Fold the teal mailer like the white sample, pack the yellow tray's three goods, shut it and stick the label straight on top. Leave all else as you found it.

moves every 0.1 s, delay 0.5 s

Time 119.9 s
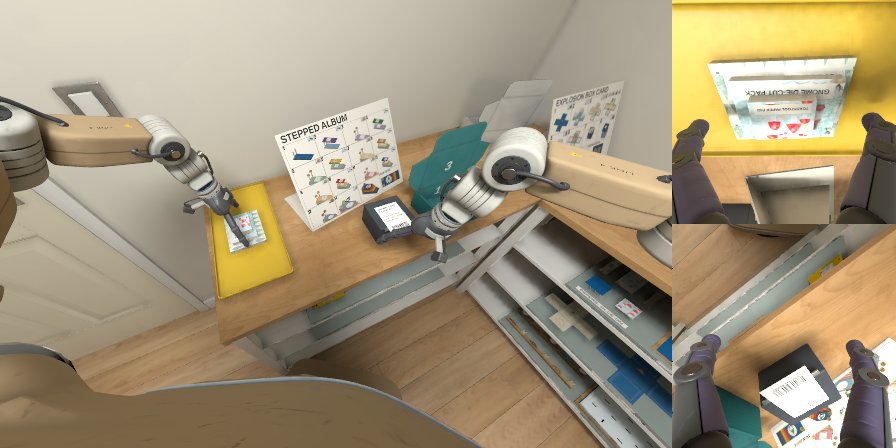C550 R544619327479597515404476517126t500425646i500574647e597542280 L423632357519598509456500590126t500586639i500415640e392535305 E512550

Lt500496502i500506503
Li500505503
Lt500496502
L501499499t500495502i500505503
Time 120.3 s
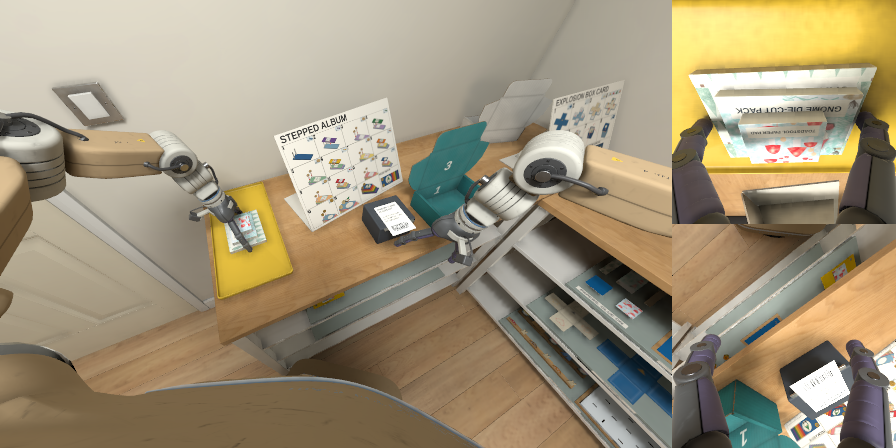C550 R553619325478596515404476517126t500425646i500574647e604542277 L423638357519598509456500590126t500581643i500418642e393539306 E512550

Lt500499500i500502501
Lt500496502i500510504
Lt500491503i500517505
Lt500487504i500521506
Li500519505
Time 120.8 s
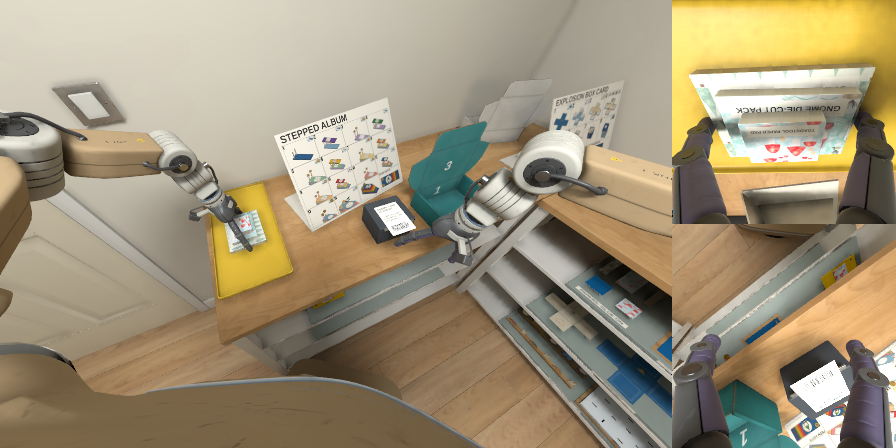C550 R553619325478597515404476517126t500425646i500574647e604542277 L423638357519598510456500590126t500578644i500421644e393538306 E512550

L501499499t500487505i500519506
hold
L500497499
L500491498
L501484498
L501474499
L502466496
L511465480
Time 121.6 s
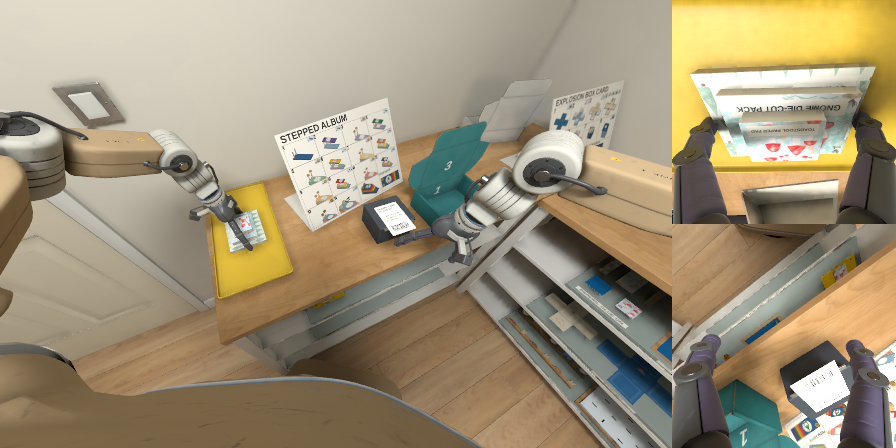C550 R553619325478597514404476517126t500425646i500574647e604542277 L423638357519598509456500590126t500577645i500424645e393538306 E512550

L521466464
L526466458
L525468459
L520474465
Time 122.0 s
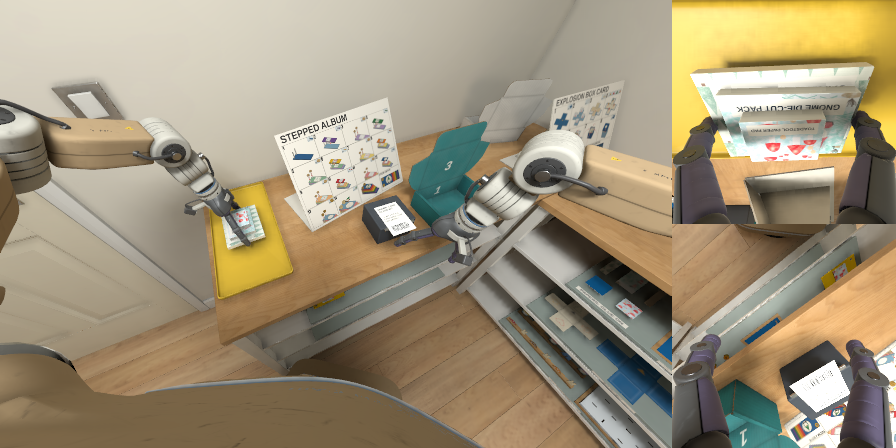C550 R553619325478597514404476517126t500425646i500574647e604542277 L423630357519598510456500590126t500577645i500424645e391535305 E512550

L516480473
L510488485
hold
hold
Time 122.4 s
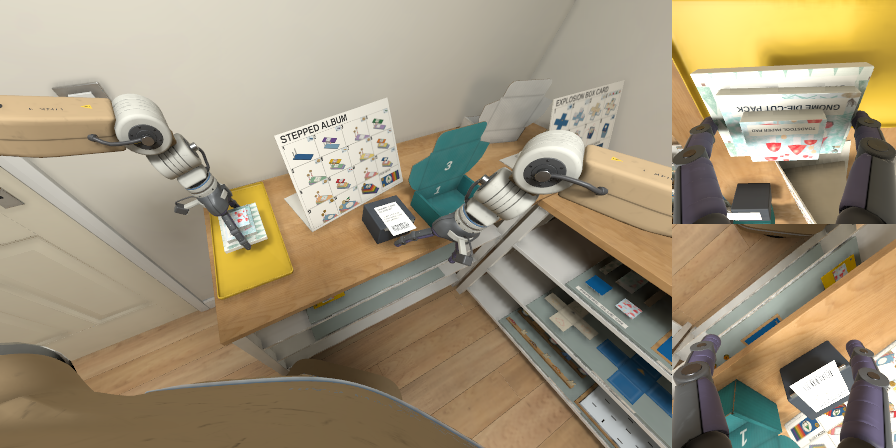C550 R553619325478597514404476517126t500425646i500574647e604542277 L432616343519598511456499590126t500577645i500424645e384527300 E512550

hold
hold
B501497501
B503492504
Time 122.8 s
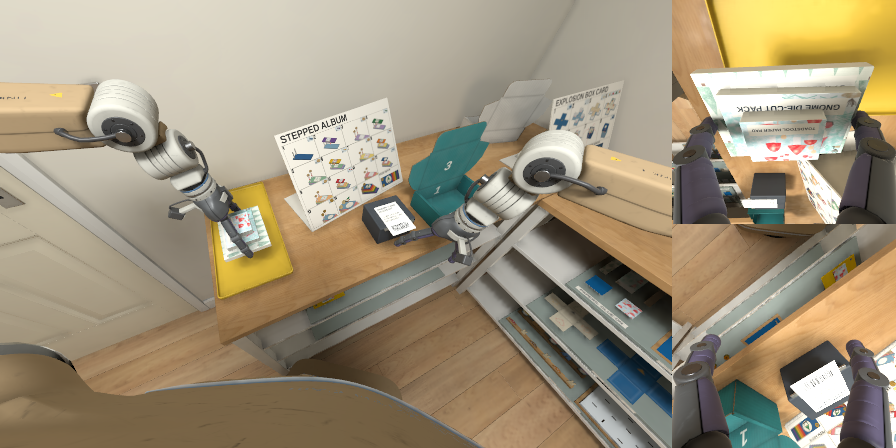C550 R553619326478597514404476517126t500425646i500574647e604542277 L437609334519598510456499590126t500577645i500424645e382524297 E512550

B506485507
B509479510
B511474513
B513468515
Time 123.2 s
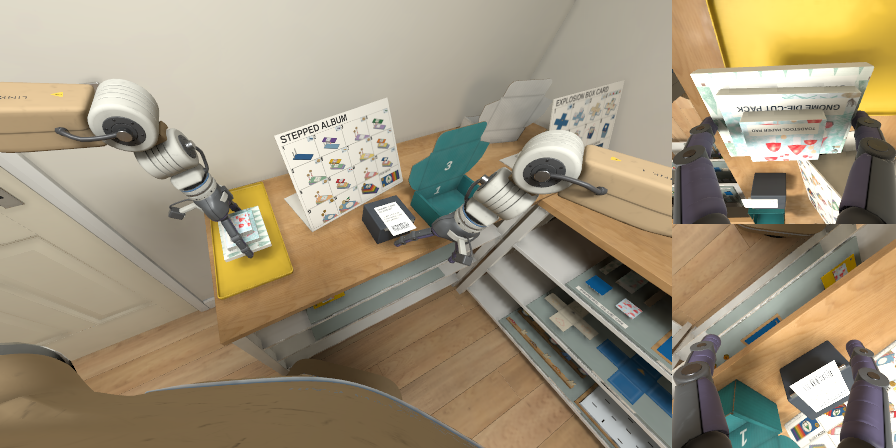C550 R553619325478597514404476517126t500425646i500574647e604542277 L437609334519598509456500590126t500577645i500424645e382524297 E512550

L500498498 B515463518
B518458521
B520454522
B521449524
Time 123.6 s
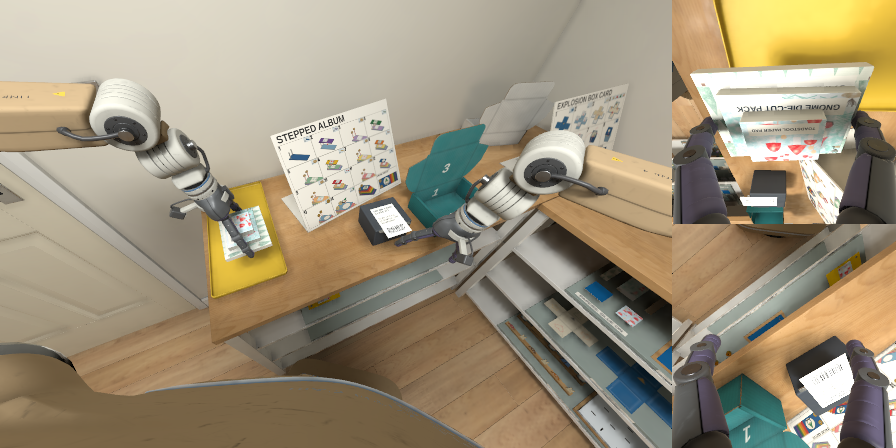C550 R554619326478597515404476517126t500425646i500574647e603542276 L438609334519598509456500590126t500577645i500424645e382523298 E512550

B523446526
B525443528
B526439529
B527437530
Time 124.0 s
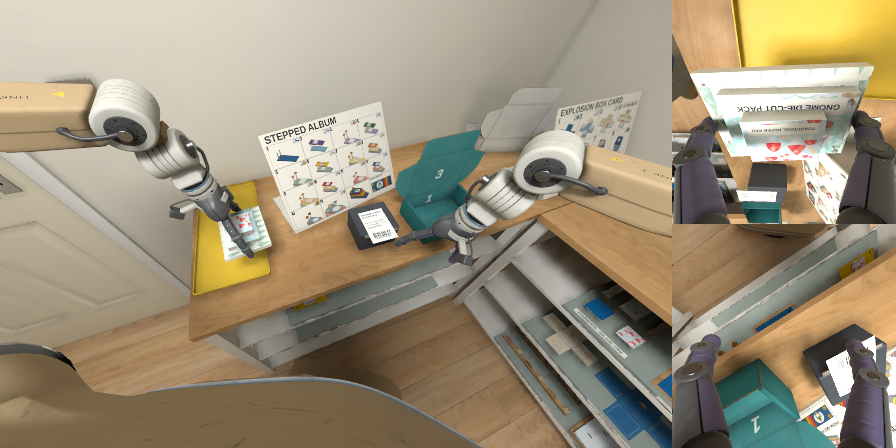C550 R554619326479597515404476517126t500425646i500574647e602542276 L438609334519598510456500590126t500577645i500424645e381524298 E512550

B528435531
B528435532
B529434533
B529435532
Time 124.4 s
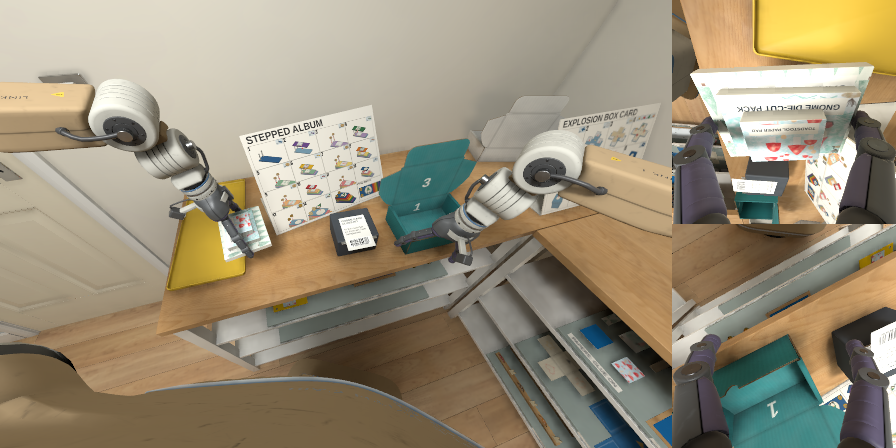C550 R553619326478597515404476517126t500425646i500574647e601542275 L438609334519598509456500590126t500577645i500424645e380524298 E512550

B529434532
B528434531
B527436530
B526439530
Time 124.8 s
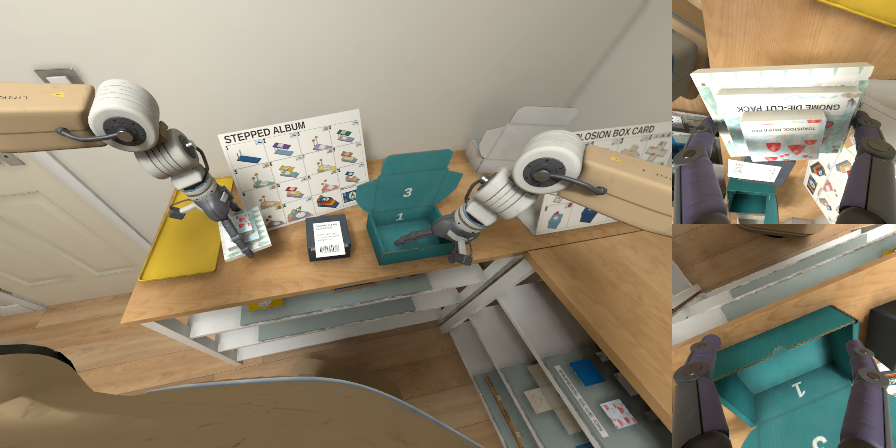C550 R553619326478597514404476517126t500425646i500574647e600542275 L437609334519598509456500590126t500577645i500424645e379524298 E512550

B525442529
B523446526
B522449524
B520452523
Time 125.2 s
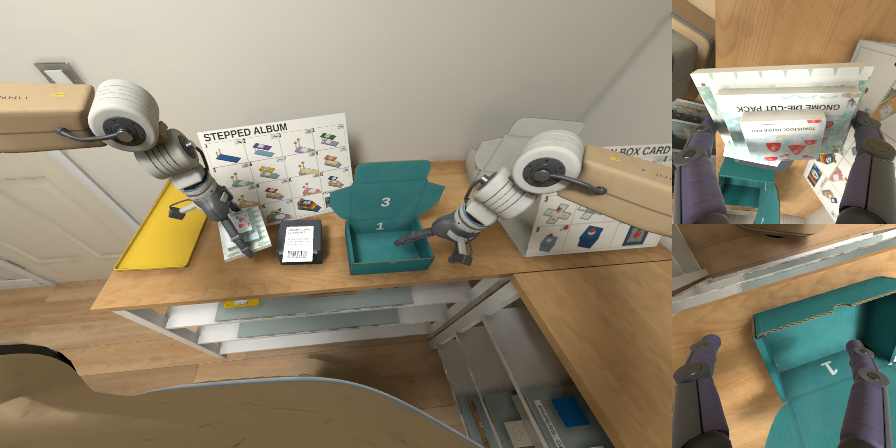C550 R553619326478597514404476517126t500425646i500574647e600542275 L437609334519598509456500590126t500577645i500424645e379524298 E512550

B518457521
B516462518
B514467516
B511473513
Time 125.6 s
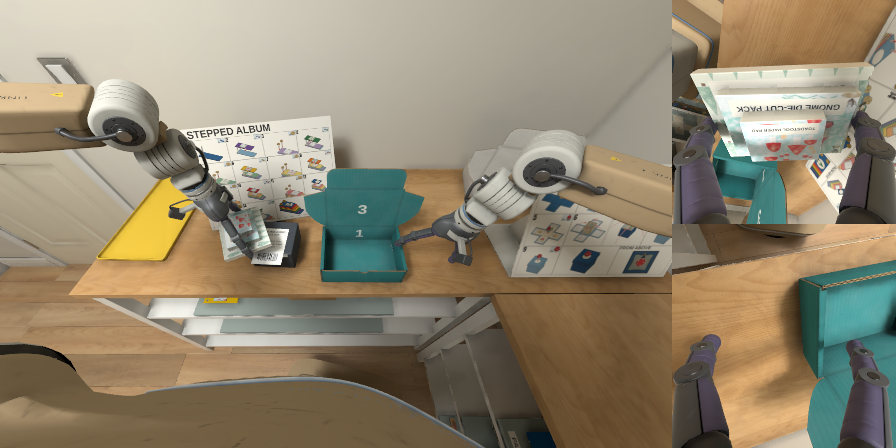C550 R553619325478597514404476517126t500425646i500574647e601542275 L437609334519598509456500590126t500577645i500424645e379524298 E512550

B509478511
B507484508
B504490505
hold
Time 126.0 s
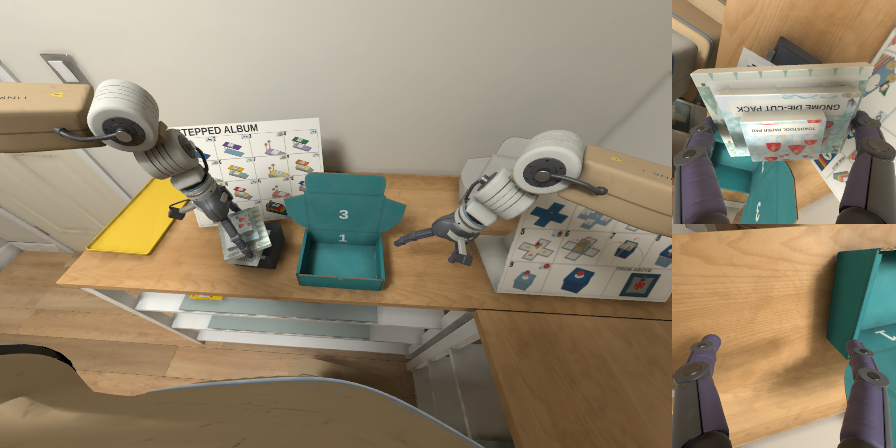C550 R553619325478597514404476517126t500425646i500574647e602542276 L437609334519598509456500590126t500577645i500424645e380524298 E512550

hold
hold
hold
L501498499
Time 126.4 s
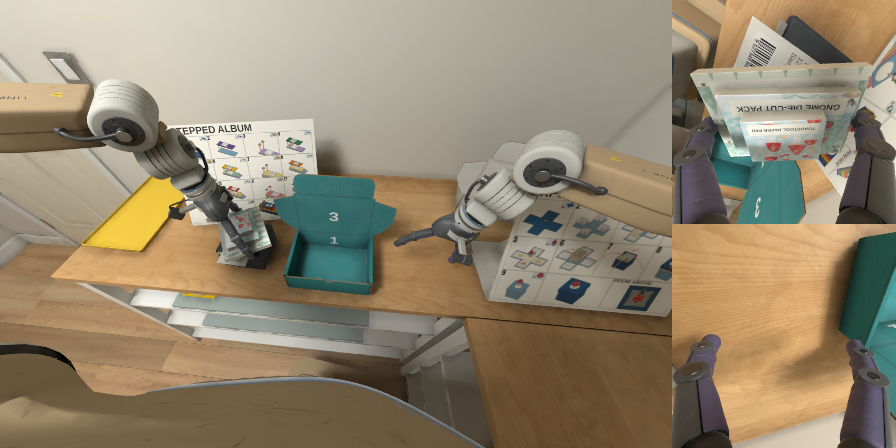C550 R553619325478597514404476517126t500425646i500574647e603542276 L437609334519598509456500590126t500577645i500424645e381524297 E512550

hold
hold
hold
L509498489500491500500
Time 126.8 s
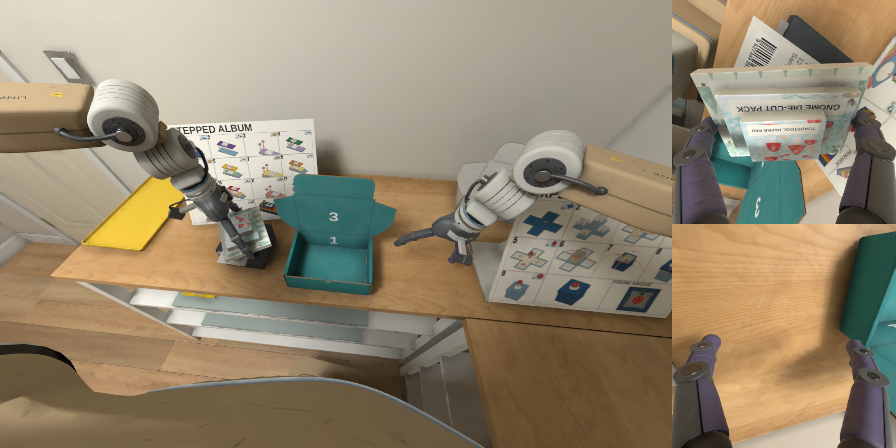C550 R553619325478597515404476517126t500425646i500574647e604542277 L437609334519598509456500590126t500577645i500424645e382524297 E512550

L519498480500481500500
L534498476500478500500
L546498477500478500500
L553498479500478500500e555490528
L553499483499478500500
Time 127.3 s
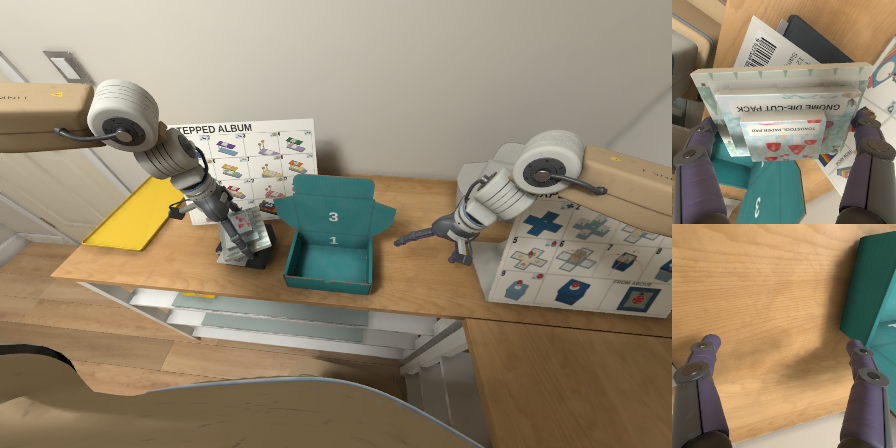C550 R553619325478597514404476517126t500425646i500574647e604542277 L437609334519598509456500590126t500577645i500424645e382524297 E512550

L554502487499477500500
L555506493500477500500
L553510504500478500500
L547513512500478499500
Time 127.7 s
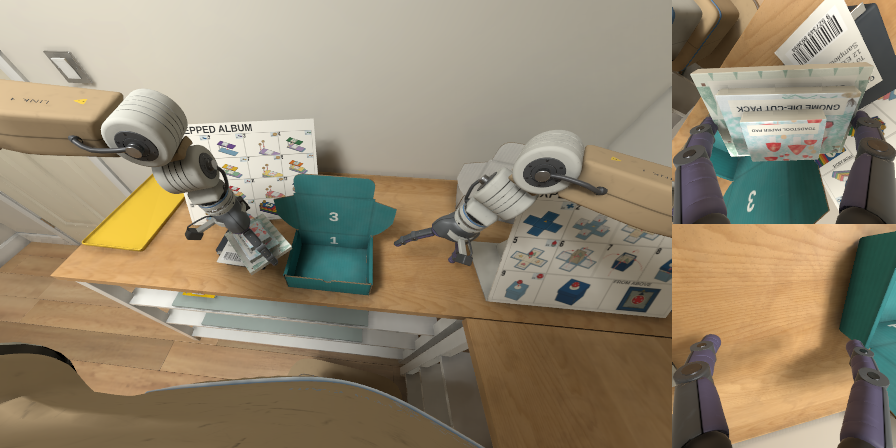C550 R553619326478597514404476517126t500425646i500574647e604542277 L451609325515598515431500572126t500577645i500424645e392522304 E512550

L537513515501478499500
L527510513501480499500
L513504507500488499500
hold
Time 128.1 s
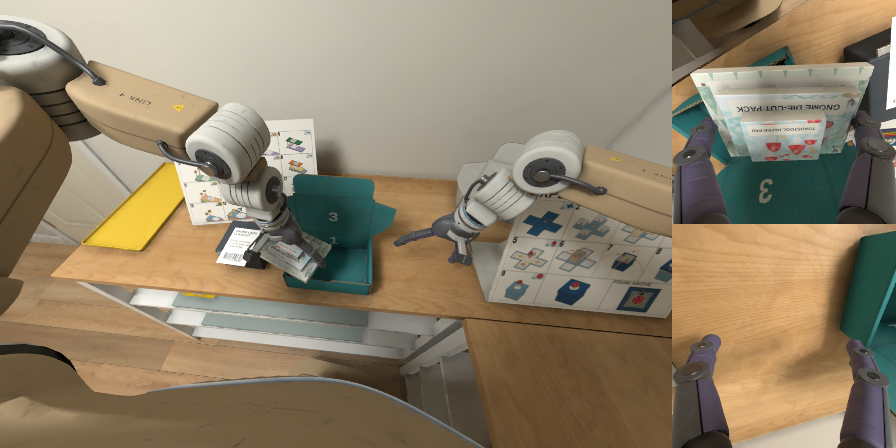C550 R553619325478597514404476517126t500425646i500574647e603542277 L474611321509598519411499545126t500577645i500424645e421521313 E512550

L498498500501499500500
L498498500501500500500
hold
L499501499
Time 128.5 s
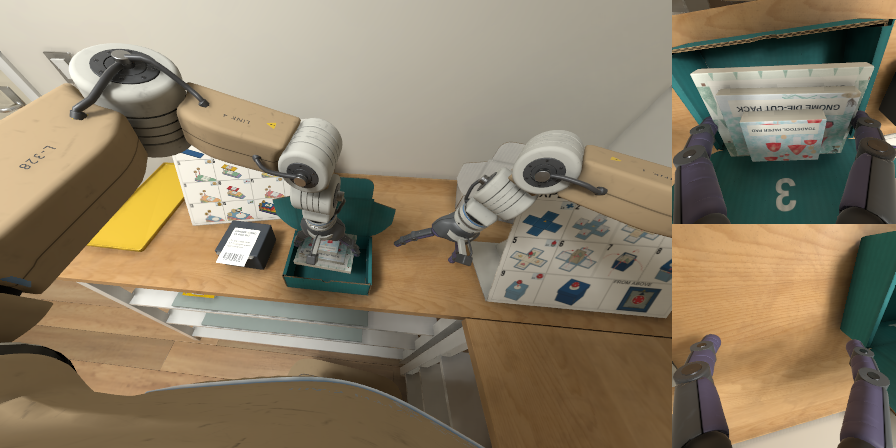C550 R553619325478597515404476517126t500425646i500574647e603542277 L491617326503598520401500515126t500577645i500424645e441527313 E512550

L499516499
L499532499500499500500e506521501
L499538499e508526500
L499537498e506526499
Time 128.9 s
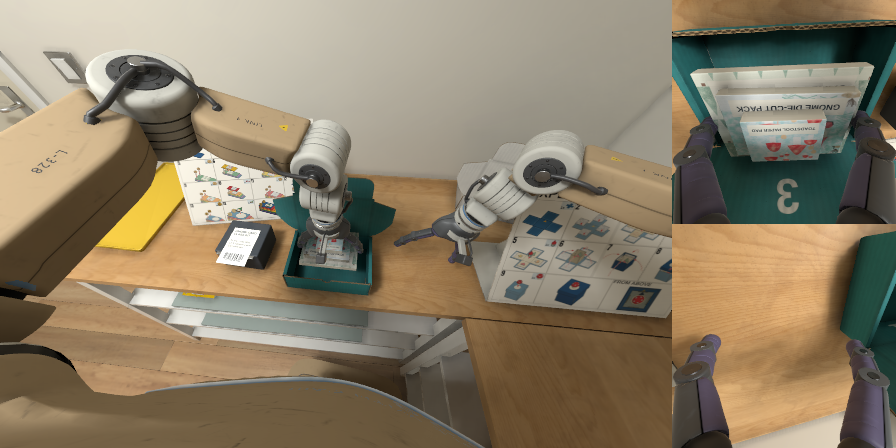C550 R553619325478597515404476517126t500425646i500574647e603542277 L492617327502598521401500511126t500577645i500424645e443527313 E512550

L499526498e503519499
L499513499t500490504i500514505
L499505499t500497501i500505502
L500500499t500501499i500499499
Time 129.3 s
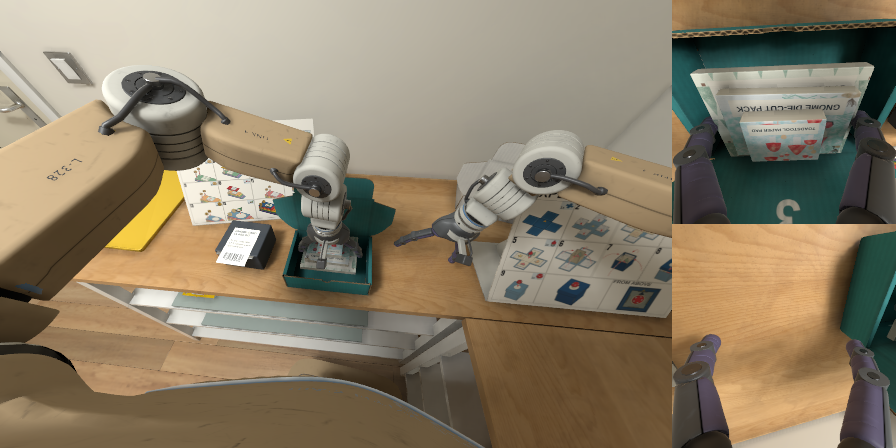C550 R553619325478597515404476517126t500425646i500574647e603542277 L492625328502598521401500510126t500577645i500424645e444532313 E512550

Lt500503498i500497498
Lt500505497i500495497
Lt500509495i500492495
Lt500506497i500495497
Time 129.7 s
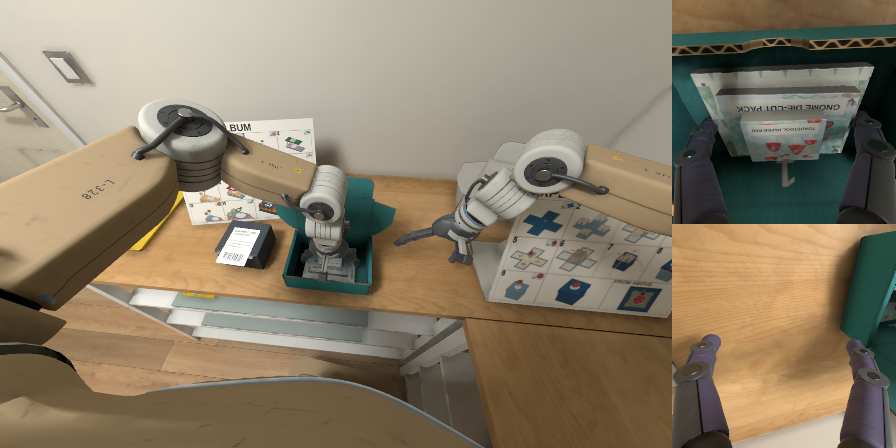C550 R553619325478597515404476517126t500425646i500574647e603542277 L492637327502598521400500510126t500577645i500424645e446540313 E512550

Lt500502499i500498499
hold
hold
Lt500499500
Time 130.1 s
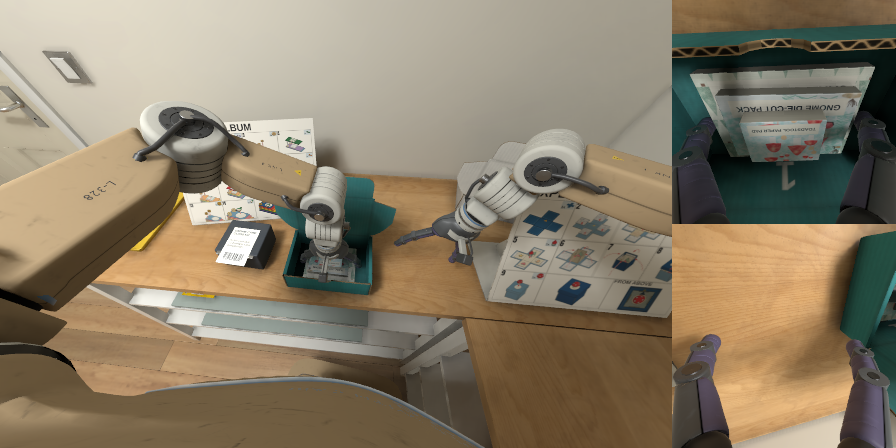C550 R553619325478597515404476517126t500425646i500574647e603542277 L492638327502598521400500510126t500580643i500421643e446540313 E512550

hold
L499498499
hold
L499496499
L499487499
L499475499
L499458499
L497446499499501499500
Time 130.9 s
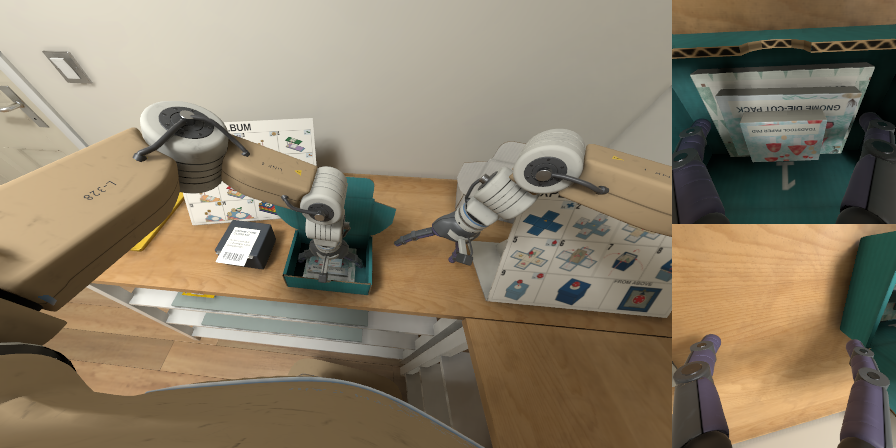C550 R553619325478597515404476517126t500425646i500574647e603542277 L492637327502598521400500510126t500585640i500416641e446540313 E512550

L488447497496504494500e465467503
L478452496492507489500e443471502
L473453495490508486500
L474457495491508486500
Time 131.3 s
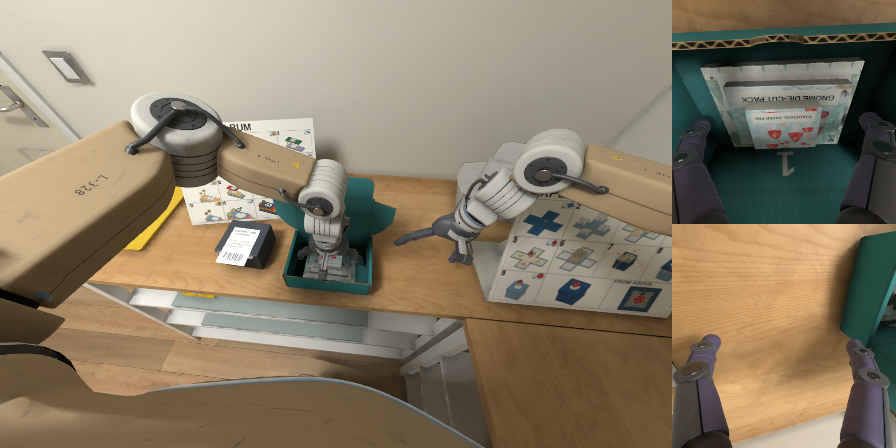C550 R553619325478597515404476517126t500425646i500574647e603542277 L492632327502598521401500510126t500585640i500416641e445537313 E512550

L484472496494506491500
hold
hold
L501499499
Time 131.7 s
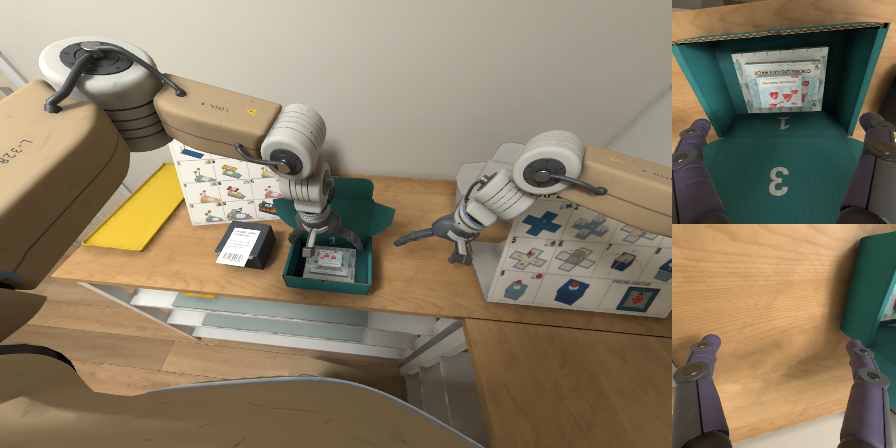C550 R553619325478596515404476517126t500425646i500574647e603542277 L488611327512598515402509515126t500585640i500416641e430523314 E512550

hold
hold
L498499499
hold
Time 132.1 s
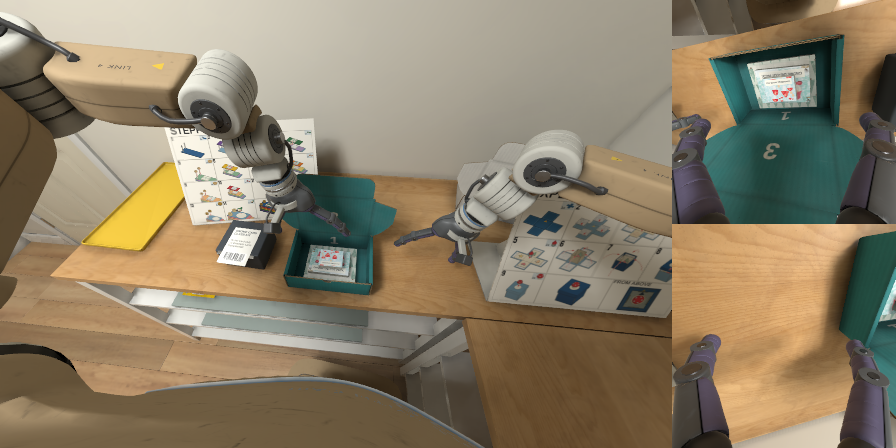C550 R553619325478597515404476517126t500425646i500574647e604542277 L482599325526596506405524522126t500585640i500416641e413519312 E512550

L499499499
hold
hold
B500504504
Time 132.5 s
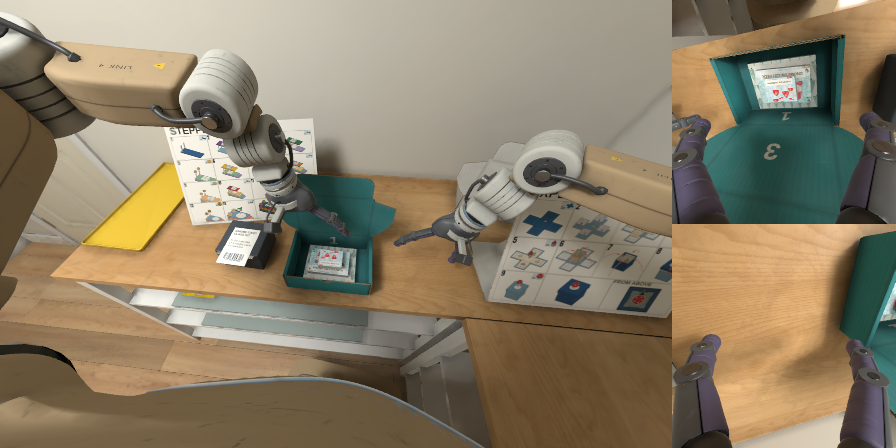C550 R553619325478597515404476517126t500425646i500574647e603542277 L482599325525597505405524522126t500585640i500416641e412519312 E512550

B498517516
B496530528
B496535533
B497529528
B498516515
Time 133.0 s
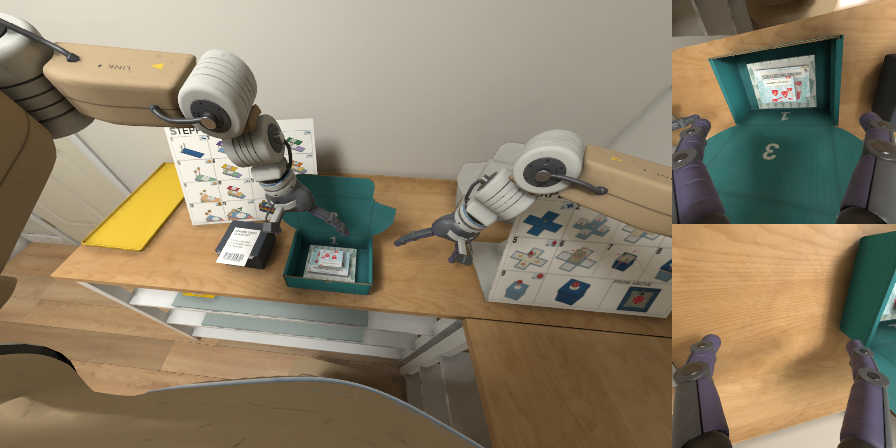C550 R553619325478597515404476517126t500425646i500574647e603542277 L481599325525597505405524522126t500585640i500416641e412519312 E512550

hold
hold
L501498499500500500500
hold
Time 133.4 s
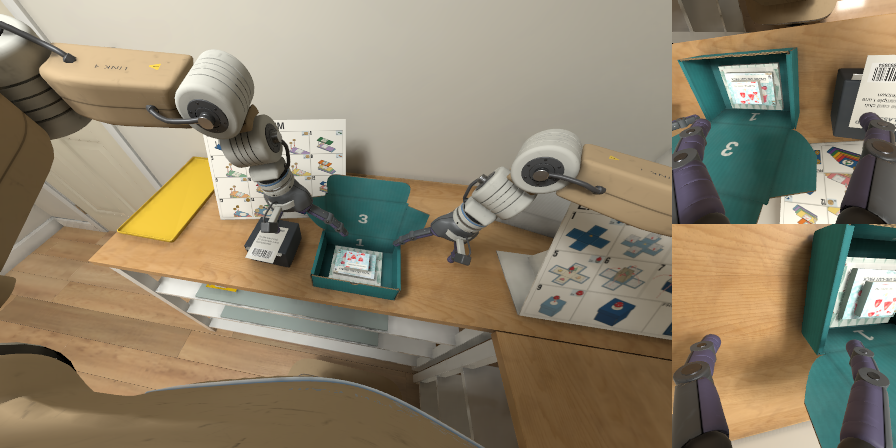C550 R553619325479597515404476517126t500425646i500574647e606542276 L481599325526597505405524522126t500585640i500416641e415519312 E512550

hold
hold
hold
R502495499501498501500t500504500i500495500 L500497501501502498500t500495503i500505503
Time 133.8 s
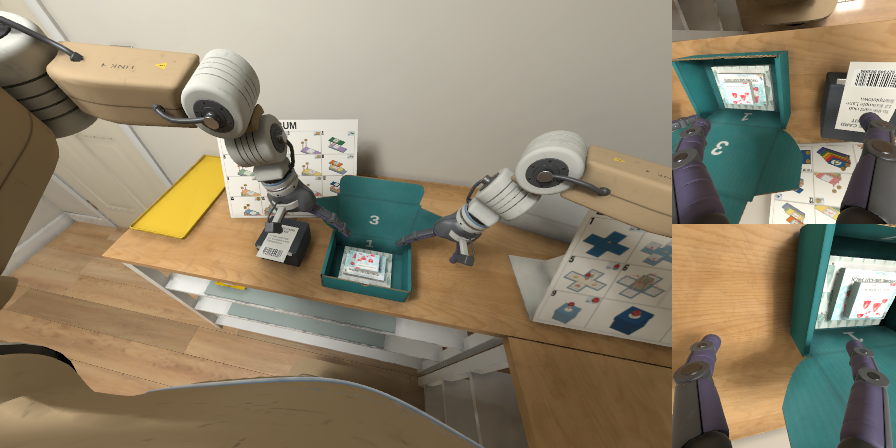C550 R553619325478596515405476517126t500425646i500574647e603542277 L481599325525597505405523522126t500585640i500416641e412519312 E512550

R503491499502496503500t500513500i500488500 L499495505501505496500t500488506i500512506
R503488500503495504500 L499494507501506495500i500512505
R504486500503495503500t500510500i500490499 L499493509501505495500t500491503i500511503
R505485500502496503500t500507500i500490499 L499492509501505496500t500495501i500512501
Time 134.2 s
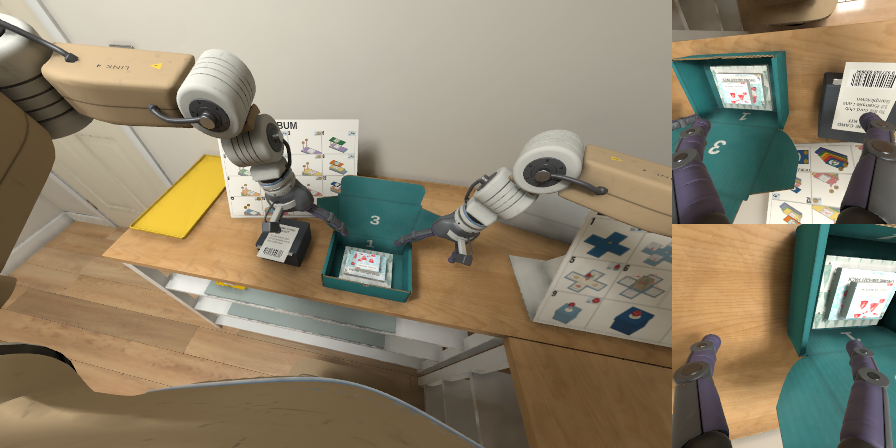C550 R553619325478597515404476517126t500425646i500574647e604542277 L481599325526596505405524522126t500585640i500416641e412519311 E512550

R504485500502496503500t500505500i500489500 L499492509501505496500t500496500i500513500
R505485501503495503500t500505500i500488500 L499492510501505495500t500496500i500512500
R504486500502495503500t500506500i500488500 L499493510502506495500t500490500i500512500
R505486500502495504500t500507500i500488500 L498493509502506495500t500490500i500512500
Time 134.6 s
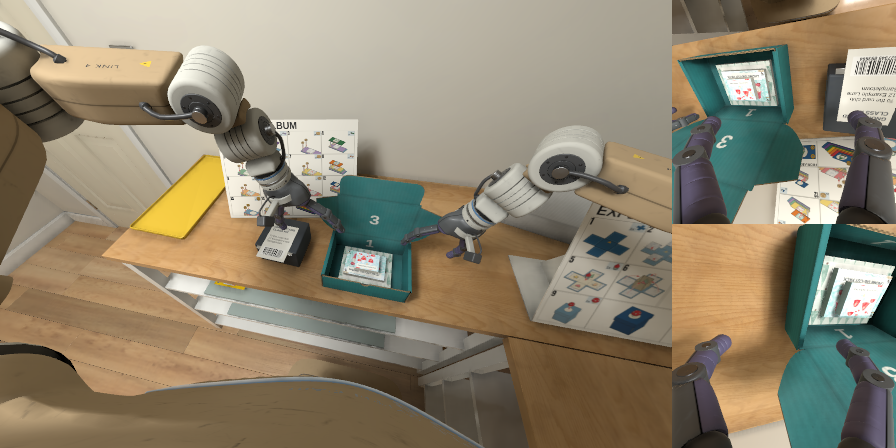C550 R554615326474595516405472510109t500438646i500563647e606541275 L481597328532595505409529529126t500574646i500427646e408520311 E512550

R505485500502495504500t500508500i500489500 L498492509501505495500t500491500i500512500
R505484500503496503500t500508500i500495500 L499492510501505495500t500493500i500512500
R504485500503496503500t500508500i500496500 L499493509501505496500t500493500i500512500
R504485500502495503500t500508500 L499492509501506496500t500492500i500505500
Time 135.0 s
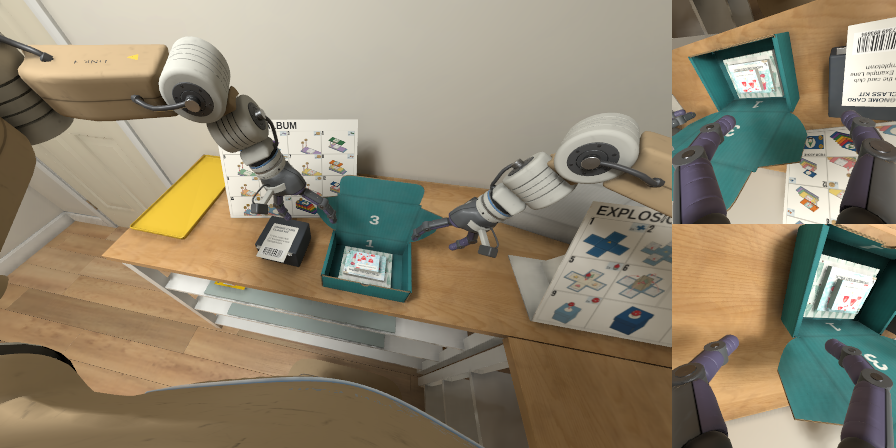C550 R556609327468593518406467503088t500445646i500549647e610539272 L481594333538592503413535536108t500567646i500442646e405521310 E512550

R505486501502495503500t500498500 L499492510501506495500t500491500i500505500
R505485501502495503500t500501499i500492499 L499492510501505495500t500490500
R504485501502495503500t500504500i500499500 L499493509502505496500t500491500
R504485500503495503500i500496500 L499492510502505495500t500492500
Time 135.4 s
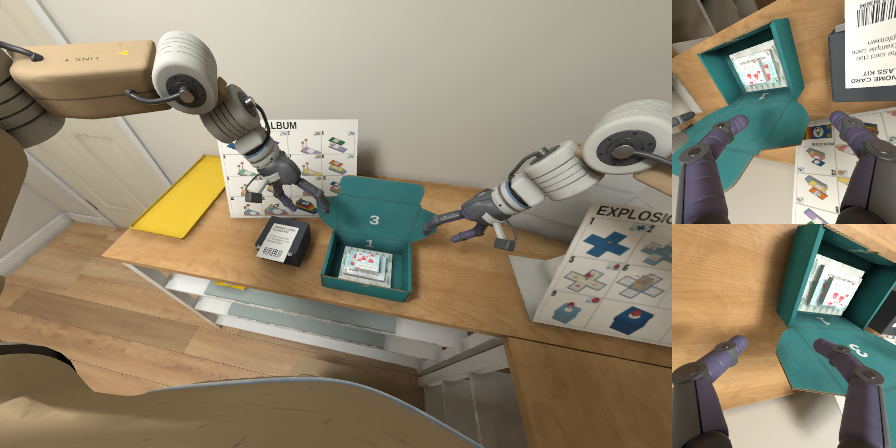C550 R558603327462591519407463495068t500455646i500539647e613537270 L480591337545589501419540544082t500555646i500457647e402521309 E512550

R504486500503496504500i500503500 L499492510501505495500t500499500i500506500
R504486501502496504500 L499493509501505496500t500497500i500501500
R504485501502495503500 L500493509501506496500t500496499i500505499
R504485501503495503500i500501500 L500493507501506495500t500497500i500498500
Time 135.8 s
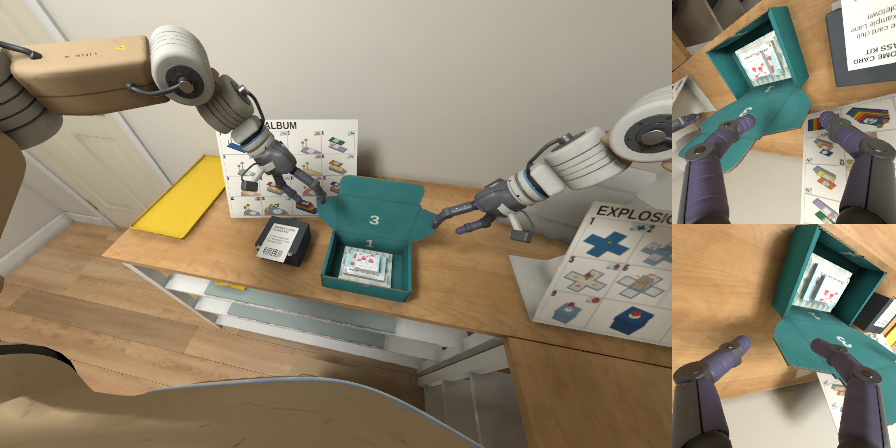C550 R560597328457588518410458487060t500458646i500534646e616535268 L480588342551586498426544551065t500544646i500462647e401522308 E512550

R503485502503496503500 L499495505501505495500
R502485503502496503500 L499497502t500501500
R500487504502495503500
R497493504503495503500
